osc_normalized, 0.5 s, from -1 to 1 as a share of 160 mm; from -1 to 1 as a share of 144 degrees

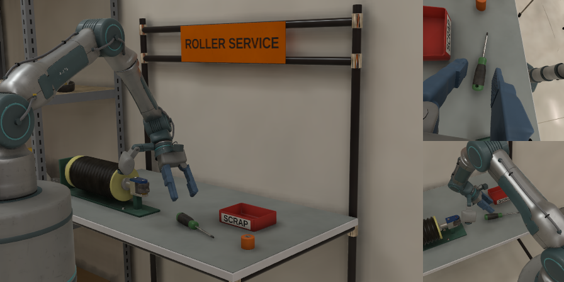R 555 -182 97, -38 -43 -82, -76 65 1, 50. Base. Camera -959 -972 573, 90 40 -18, 40 -92 -2

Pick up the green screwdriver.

[0.037, -0.007, -0.129, -0.020, 0.017, 0.037, -0.11, 0.000, 0.000, 0.000]
